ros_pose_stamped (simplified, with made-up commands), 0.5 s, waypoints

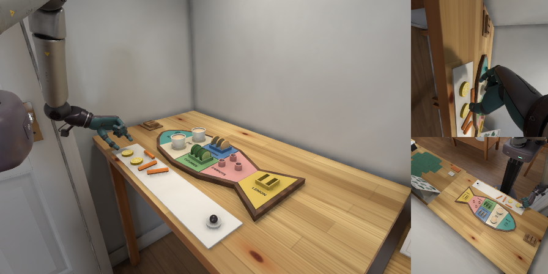R 406 307 56, 37 -64 -67, 87 50 0, 40, tips 15 9 125, 15 84 126, 6 44 74, -10 40 66, -21 39 60. Base. Camera 165 -492 413, 57 71 -40, 77 -64 -2
pose: {position: {x: 0.4061, y: 0.3068, z: 0.0563}, orientation: {x: 0.458, y: 0.791, z: -0.204, w: 0.350}}
gripper: {position: 0.0400}
thumb: {thumb_x: 0.0154, thumb_y: 0.0089, thumb_z: 0.1246}
index: {index_x: 0.0151, index_y: 0.0840, index_z: 0.1255}
middle: {middle_x: 0.0063, middle_y: 0.0437, middle_z: 0.0741}
ring: {ring_x: -0.0103, ring_y: 0.0400, ring_z: 0.0656}
little: {little_x: -0.0215, little_y: 0.0394, little_z: 0.0599}
base: {forward: 0.0000, left: 0.0000, turn_left: 0.000}

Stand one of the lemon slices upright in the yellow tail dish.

pose: {position: {x: 0.4079, y: 0.3061, z: 0.0304}, orientation: {x: 0.458, y: 0.789, z: -0.203, w: 0.355}}
gripper: {position: 0.0401}
thumb: {thumb_x: 0.0154, thumb_y: 0.0082, thumb_z: 0.1246}
index: {index_x: 0.0152, index_y: 0.0845, index_z: 0.1255}
middle: {middle_x: 0.0063, middle_y: 0.0440, middle_z: 0.0741}
ring: {ring_x: -0.0104, ring_y: 0.0402, ring_z: 0.0657}
little: {little_x: -0.0210, little_y: 0.0395, little_z: 0.0594}
